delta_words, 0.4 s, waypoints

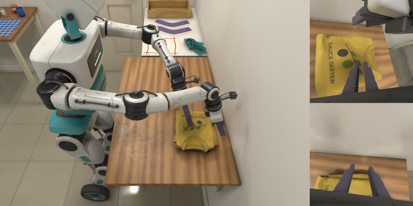R 310 848 617, 39 92 -3, -7 0 -100, 42. L 165 847 653, 31 83 -47, -7 -48 -88, 14. Base. Camera 956, 0 74 68, 100 0 0

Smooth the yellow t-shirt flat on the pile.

R right 3 down 5 near 8 tipaway 0 open 3 L right 2 down 1 near 7 tipaway 0 B500500500
